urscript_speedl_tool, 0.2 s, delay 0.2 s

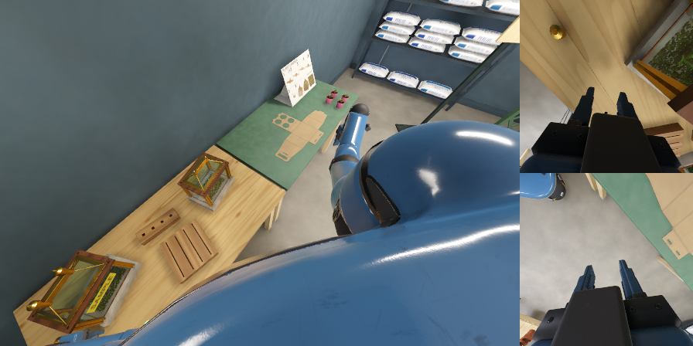R 421 712 616, 0 100 0, -28 0 96, 46. L -571 833 -175, 0 100 1, -22 -1 98, 44. Base. Camera 957, 0 84 54, 100 0 0

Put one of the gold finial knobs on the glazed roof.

speedl(in_tool([0.000, 0.000, 0.000, 0.00, 0.00, 0.00]), a=5) # right
rq_move(129) # right
speedl(in_tool([0.116, -0.191, 0.069, 0.01, -0.01, 0.27]), a=5) # left
rq_move(136) # left
set_base([0.000, 0.000, 0.00])
